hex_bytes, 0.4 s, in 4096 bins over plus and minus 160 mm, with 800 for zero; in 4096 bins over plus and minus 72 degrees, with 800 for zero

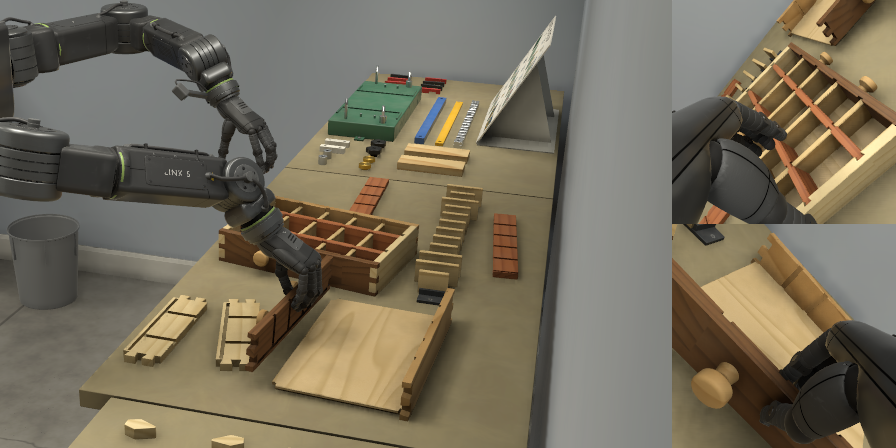R -29 657 1318, 0 100 0, 98 0 -20, 5, tips 13 28 104, 18 47 106, 2 46 105, -10 44 102, -24 42 92. L -146 571 1689, -1 100 0, -88 -1 48, 78, tips 13 6 105, 18 -84 106, 4 -84 105, -10 -85 102, -24 -84 88. Base. Camera 720, 2 38 93, 100 -4 0

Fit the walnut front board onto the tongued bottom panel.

7F48278CB7AE81C792FFF80080080080080080080080080080080080080080080080080080080080080008C800800800800800800800800800800800800800800800800800800
